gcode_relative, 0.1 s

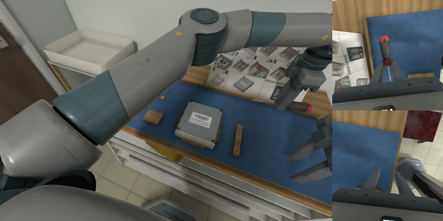R 396 -255 95, -1 1 -100, -100 0 1, 55. L 635 -225 104, 2 -5 -100, -100 -5 -2, 26. Camera 126 25 510, 59 25 -77, 39 -92 0

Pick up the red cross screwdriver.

T1 G91 G1 X5.0 Y2.9 Z5.0 A1.1 B0.1 C0.0 S54.8
T2 G91 G1 X-5.5 Y15.2 Z8.2 A-4.0 B-0.2 C-0.4 S0.2
